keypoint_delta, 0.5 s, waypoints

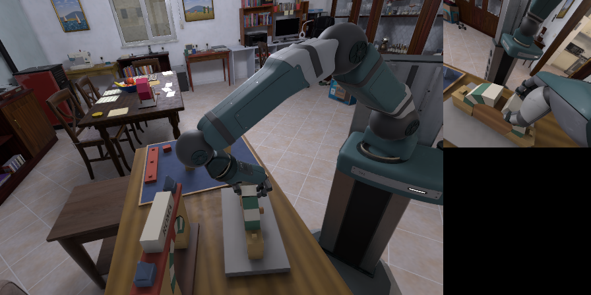R 38 417 433, 0 96 27, 100 0 3, 35, tips 17 21 124, 21 71 125, 3 70 126. Base. Camera 589, -5 53 85, 100 9 0

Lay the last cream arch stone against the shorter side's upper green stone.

R500503500515500500485500499t499508499i500495499m501498499 B500500500
